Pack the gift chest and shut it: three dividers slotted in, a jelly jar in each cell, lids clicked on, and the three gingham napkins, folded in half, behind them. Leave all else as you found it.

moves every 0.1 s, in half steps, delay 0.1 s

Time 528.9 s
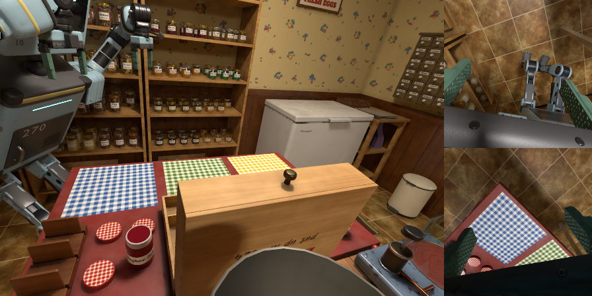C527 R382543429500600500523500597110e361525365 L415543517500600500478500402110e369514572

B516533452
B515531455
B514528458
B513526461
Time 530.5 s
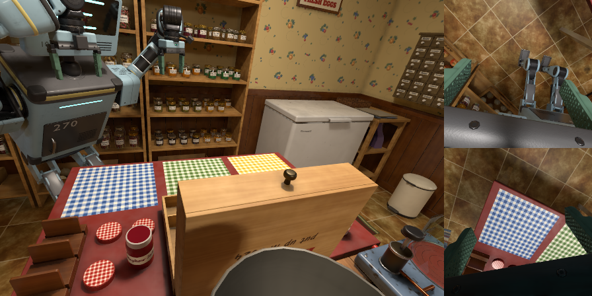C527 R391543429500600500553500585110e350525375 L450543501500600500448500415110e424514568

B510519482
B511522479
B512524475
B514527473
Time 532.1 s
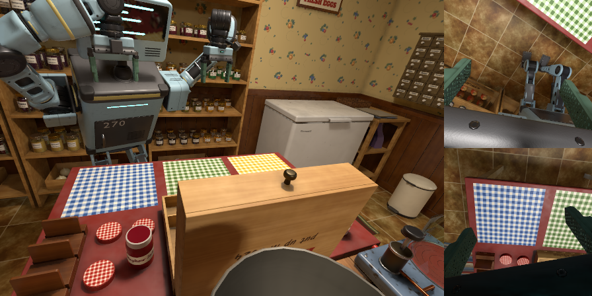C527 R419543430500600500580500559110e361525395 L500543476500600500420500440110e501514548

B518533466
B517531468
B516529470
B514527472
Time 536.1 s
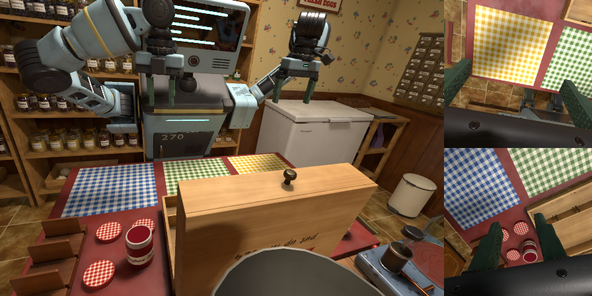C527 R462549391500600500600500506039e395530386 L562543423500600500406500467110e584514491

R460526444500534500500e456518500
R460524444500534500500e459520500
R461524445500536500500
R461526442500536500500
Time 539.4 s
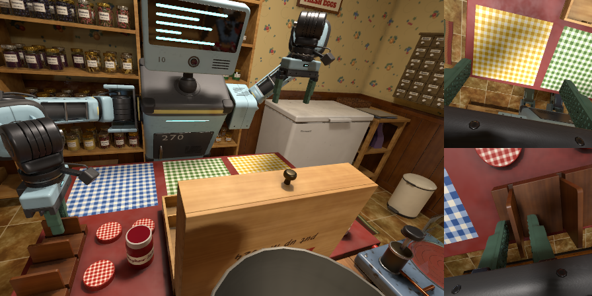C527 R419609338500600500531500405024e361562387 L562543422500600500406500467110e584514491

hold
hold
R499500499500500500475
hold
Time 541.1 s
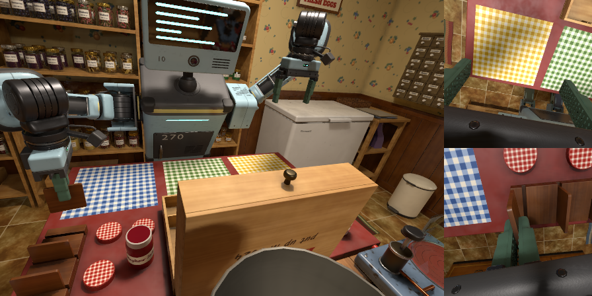C527 R423589344500600500546500411004e363554387 L562543423500600500406500467110e584514491

R565494527501464499500
R569500526501462499500
R570500524500462500500e545490481
R570500524500464500500e550488481
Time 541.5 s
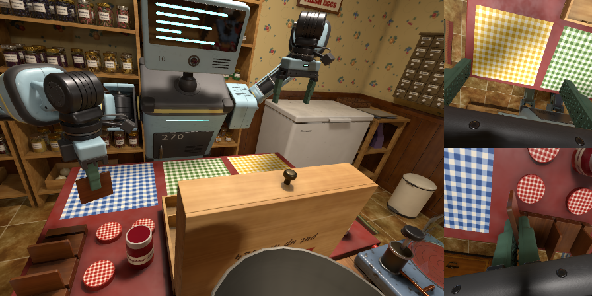C527 R437587351500600500569500428004e371552383 L562543422500600500406500467110e584514491

R570500524500464500500e549492483
R570500524500464500500e550492484
R570500524500464500500e555492485
R569500526501462499500e556494486
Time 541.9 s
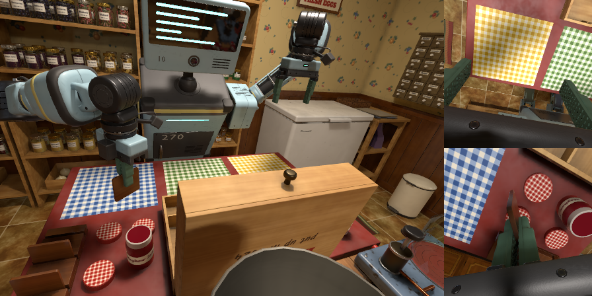C527 R453587356500600500587501450004e382550380 L562543423500600500406500467110e584514491

R567500524501462499500e558496488
R567500524499464499500e558494491
R570500524499464499500
R570500524500464500500
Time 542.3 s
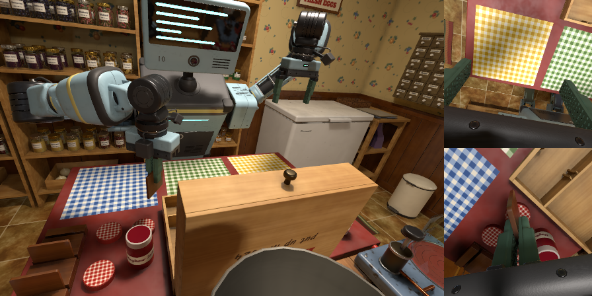C527 R468587361500600500597500477004e395549377 L562543422500600500406500467110e584514491

R570500524500462500500
R569500526500462500500
R569500526500464500500
R573502524499468499500
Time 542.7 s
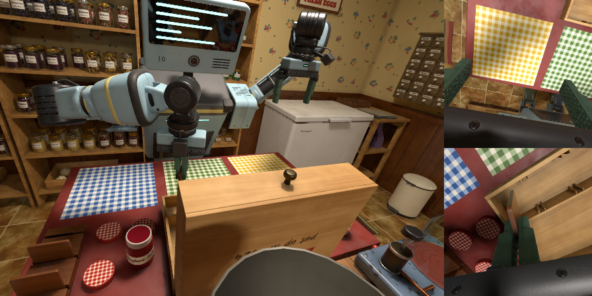C527 R484587367499600501600500506004e410549376 L562543422500600500406500467110e584514491

R577504525500472497500
R584504524501482499500e579492518
R590506523500490500500e586494525
R594508525499492499500e592498530
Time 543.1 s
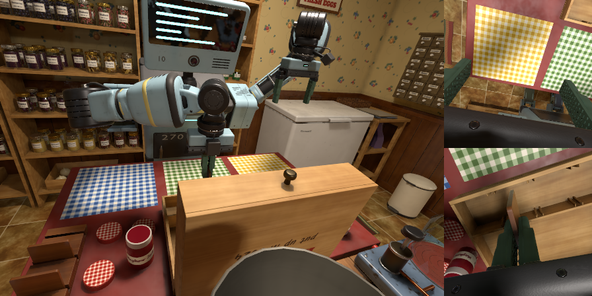C527 R501588372500600501597500526004e426548379 L562543422500600500406500467110e584514491

R590510523499492499500e586506533
R576514518499494499500e572512531
R556522513500496500500e555512526
R531528507
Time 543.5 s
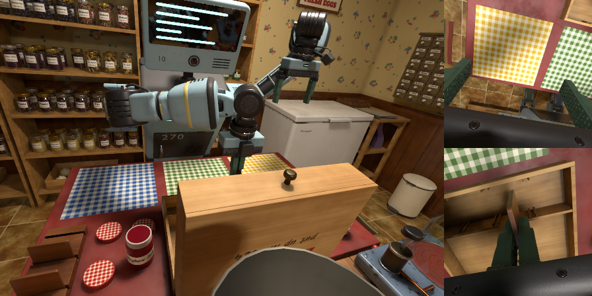C527 R520590377500600500595500532004e445549386 L562543423500600500406500467110e584514491

R513526504
R503516500
hold
hold
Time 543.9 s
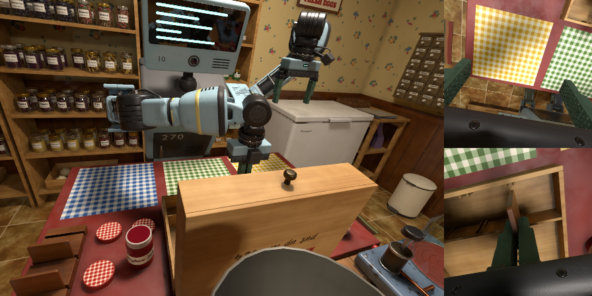C527 R525595378500600501595500533004e450552387 L562543422500600500406500467110e584514491

R500502500
R499504501
R496506502499498499500
R496508502
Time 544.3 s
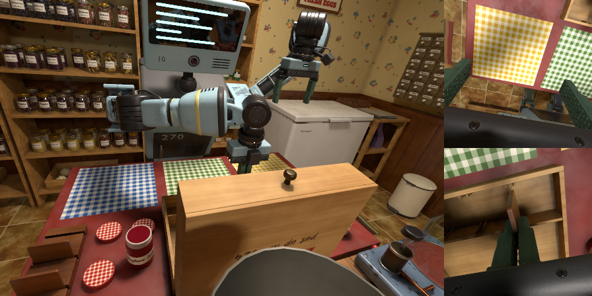C527 R524596378500600500595500533004e449552387 L562543423500600500406500467110e584514491

R496510502
R496510502
R497510500
R500510500
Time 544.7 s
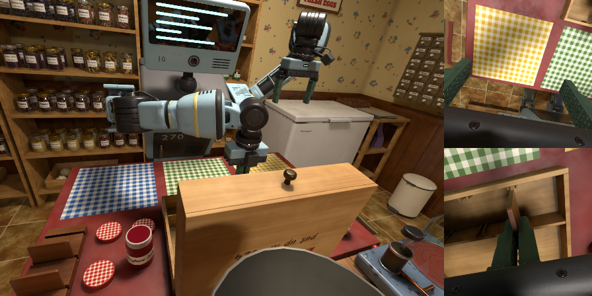C527 R523598378500600500594500533004e448553386 L562543423500600500406500467110e584514491

R500512500
R500512500
R500512500
R500512500
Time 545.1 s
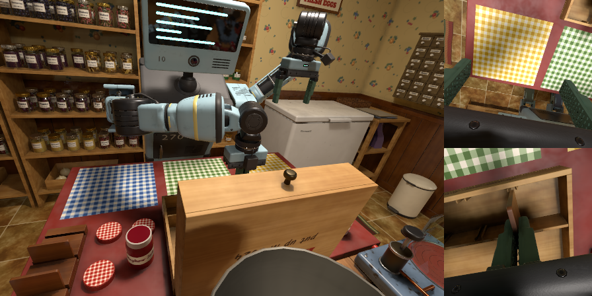C527 R523600378500600500594500533004e447554385 L562543423500600500406500467110e584514491

R501514499
R501512499
R500512500
R499512499
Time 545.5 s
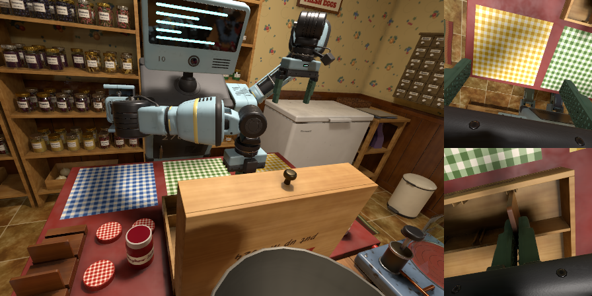C527 R524603379500600500594500533004e447556385 L562543423500600500406500467110e584514491

R499512499
R501510499
R501512499
R501512499
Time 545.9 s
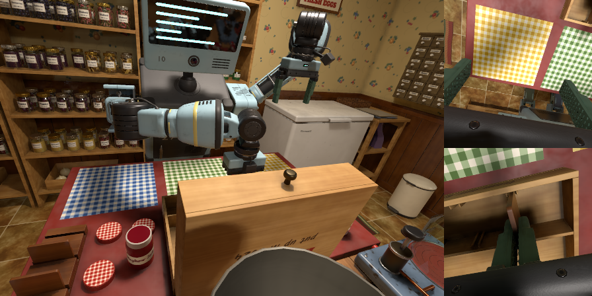C527 R523605379500600500594500533004e447557385 L562543423500600500406500467110e584514491

R501512499
R501512499
R500512497
R499512499
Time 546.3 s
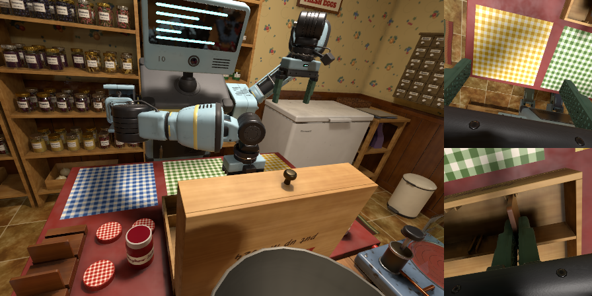C527 R524608379500600500594500533004e447558384 L562543423500600500406500467110e584514491

R500512497
R501512499
R501512499
R501510499
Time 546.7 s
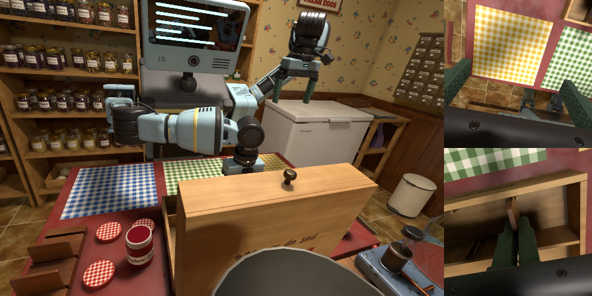C527 R523610379500600500594500533004e447559384 L562543423500600500406500467110e584514491

R500500500
hold
hold
hold
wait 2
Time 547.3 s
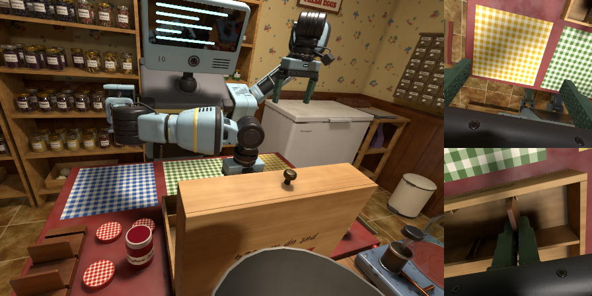C527 R523610379500600500594500533004e447559384 L562543423500600500406500467110e584514491

R501500499500500500528
hold
hold
hold
hold
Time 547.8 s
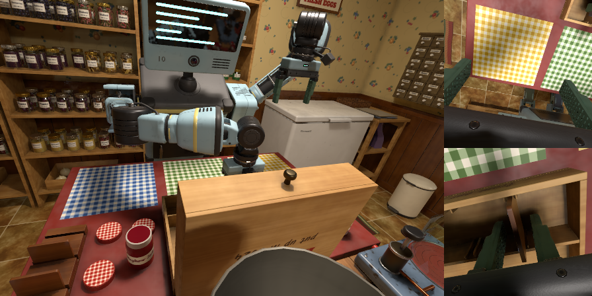C527 R524610378500600500594500533032e447559384 L562543422500600500406500467110e584514491

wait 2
R499490501
R497474500
R499454499
R497438497
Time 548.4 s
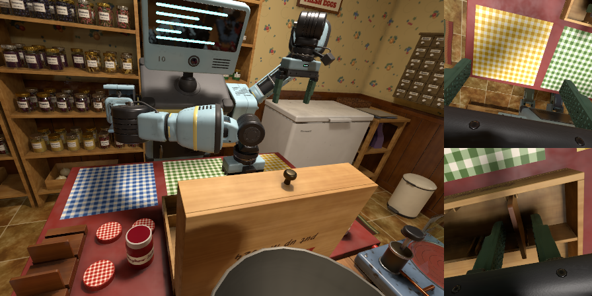C527 R523607378500600500594500533032e447558384 L562543422500600500406500467110e584514491

R481430494500506500500
R461430486500512500500
R444444475501518501500
R436462469501524501500
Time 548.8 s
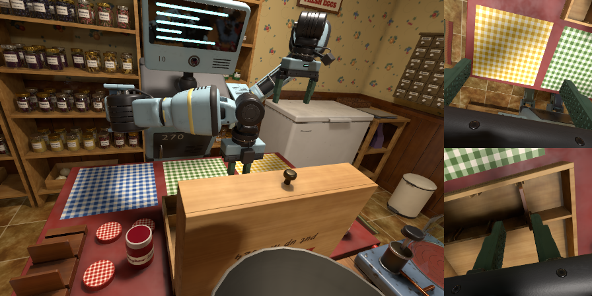C527 R518591376501600500596499527032e441549383 L562543423500600500406500467110e584514491

R431480463500530500500
R428494460499534501500
R425500458500536503500
R428502458501536501500
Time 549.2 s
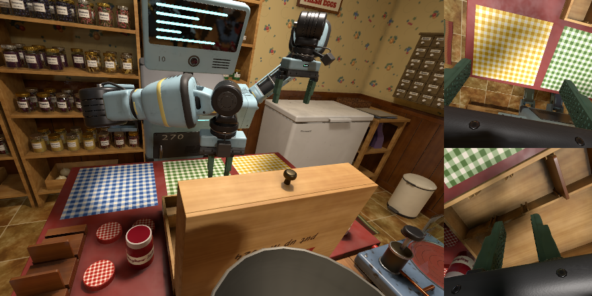C527 R504588369500600499600500507032e430548380 L562543423500600500406500467110e584514491

R429502459500536500500e432498489
R429500459500536500500e433496493
R426500459500536500500e435500494
R426500459500534500500e439502495
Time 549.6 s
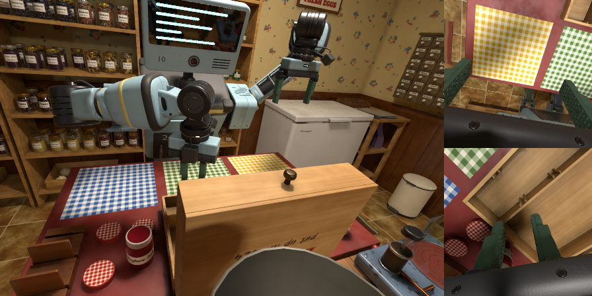C527 R486588359500600500597500476032e411548376 L562543423500600500406500467110e584514491

R428500458500536500500
R429502459500536500500
R428502458501536501500
R426500459501536501500
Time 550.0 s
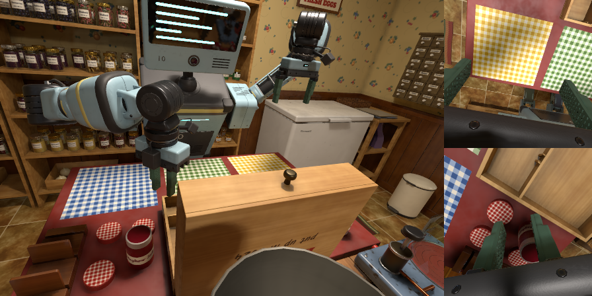C527 R470588349500600500587500450032e398550376 L562543423500600500406500467110e584514491

R426500459500534500500
R429500459500534500500
R429500459500536500500
R428502458499536501500e459496511
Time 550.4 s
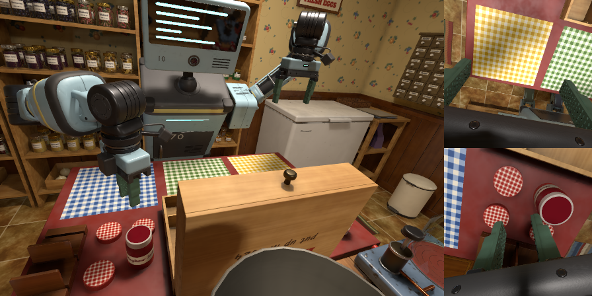C527 R455588342500600500573500431032e390551377 L562543423500600500406500467110e584514491

R426502459499536501500
R428500460500536500500
R429508459500534500500
R432520459500530500500
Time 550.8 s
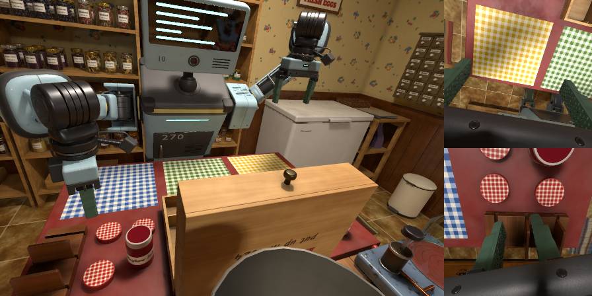C527 R437589331500600500548500412032e380552380 L562543423500600500406500467110e584514491

R440540461500524500500
R449556467500520500500
R468566479499512501500
R487570491499504501500
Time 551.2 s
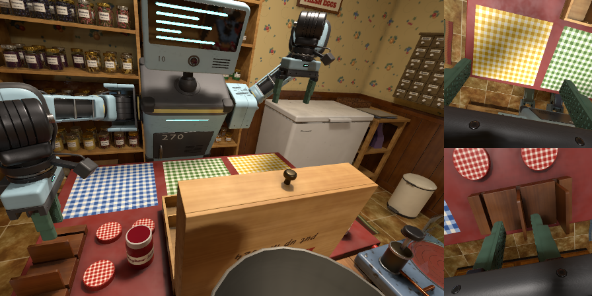C527 R424598324500600500531500405032e375558380 L562543422500600500406500467110e584514491

R499558499
R501540499
R501520499
R500508500
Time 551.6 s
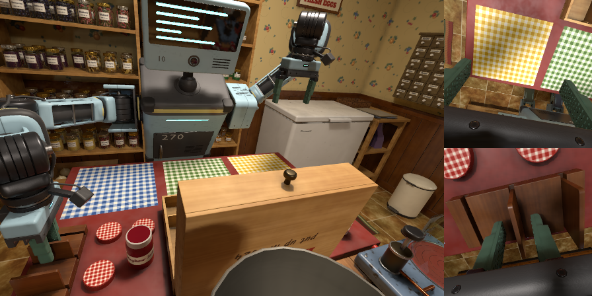C527 R424609323500600500531500405032e374561380 L562543422500600500406500467110e584514491

hold
hold
R500500500500500500468
hold
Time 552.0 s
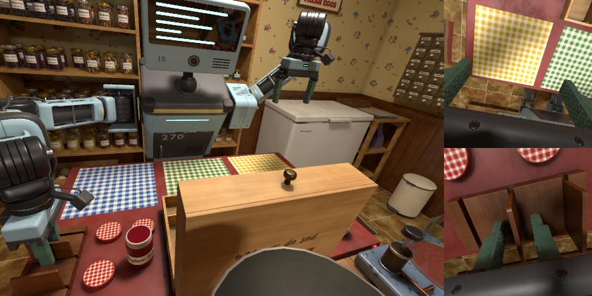C527 R424610323500600500531500405031e373562380 L562543423500600500406500467110e584514491

hold
hold
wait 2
R500484500
R500468500
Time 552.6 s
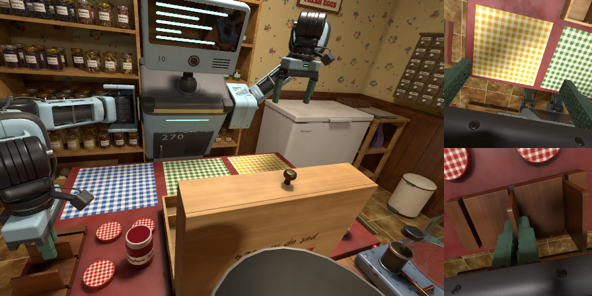C527 R424610323500600500531500405004e373562380 L562543423500600500406500467110e584514491

R501448501
R503434508500498500500e509464502
R511430524500488500500
R520434540500476500500
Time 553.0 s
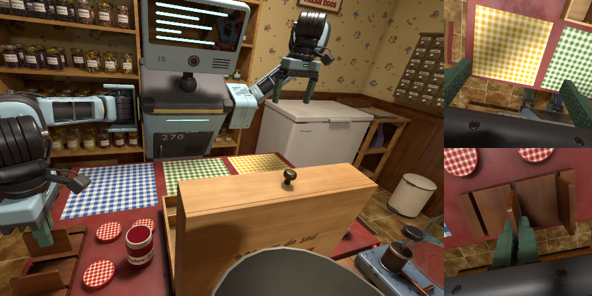C527 R424598324500600500533500405004e374555381 L562543422500600500406500467110e584514491

R529448548500468500500
R537464548501464499500
R547484543503464500500
R555494537501464501500
